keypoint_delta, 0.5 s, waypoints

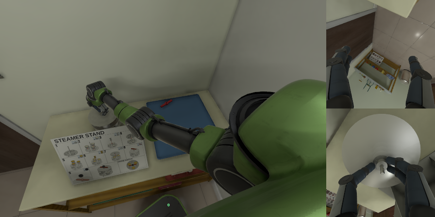R -396 724 548, 2 100 0, 91 -2 -42, 24, tips 0 -21 145, 12 20 146, -12 21 146. L -758 700 22, -53 81 25, 31 46 -83, 126, tips 0 75 145, 12 -74 147, -12 -74 147. Base. Head -33 51. Camera 869, 0 78 62, 100 0 0

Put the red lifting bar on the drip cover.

R531474514483501508516500490t500490500i500510500m500509500 L500500500500500500500500500 B500500500 E499500
